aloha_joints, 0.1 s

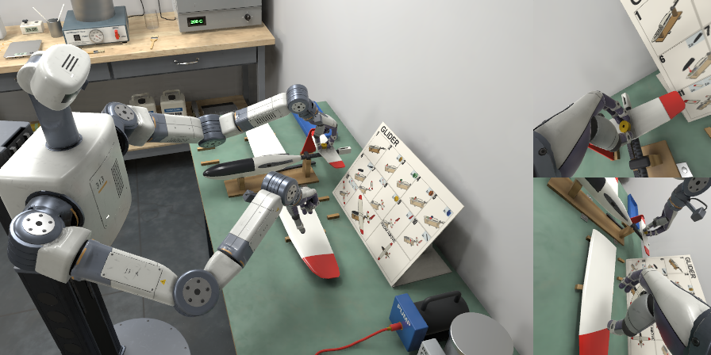R joints 66 4 -60 77 55 -68 -27, 616 122 118, 34 -6 -94, 15 99 -1, 64, tips 15 7 125, 23 86 125, 6 86 125, -10 40 66, -21 39 60. L joints 51 41 -17 73 26 -84 28, 675 491 132, 1 0 -100, -87 -50 -1, 18, tips 15 -28 125, 24 -59 126, 6 -63 125, -10 -40 66, -21 -39 60. Torso joints 705. Base. Camera 600 -806 1000, -8 78 -62, 100 9 -1
[0.885, 0.717, -0.298, 1.273, 0.455, -1.466, 0.485, 0.19, 0.015, -0.028, 0.125, 0.024, -0.059, 0.126, 0.006, -0.063, 0.125, -0.010, -0.040, 0.066, -0.021, -0.039, 0.060, 1.149, 0.069, -1.054, 1.338, 0.968, -1.185, -0.477, 0.66, 0.015, 0.007, 0.125, 0.023, 0.086, 0.125, 0.006, 0.086, 0.125, -0.010, 0.040, 0.066, -0.021, 0.039, 0.060, 0.705, 0.000, 0.000, 0.000]

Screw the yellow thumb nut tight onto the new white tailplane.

[0.885, 0.763, -0.264, 1.211, 0.719, -1.372, 0.068, 0.00, 0.017, -0.046, 0.119, 0.022, -0.052, 0.122, 0.006, -0.055, 0.122, -0.010, -0.040, 0.063, -0.021, -0.039, 0.058, 1.149, 0.068, -1.055, 1.338, 0.967, -1.186, -0.476, 0.66, 0.015, 0.007, 0.125, 0.023, 0.086, 0.125, 0.006, 0.086, 0.125, -0.010, 0.040, 0.066, -0.021, 0.039, 0.059, 0.705, 0.000, 0.000, 0.000]
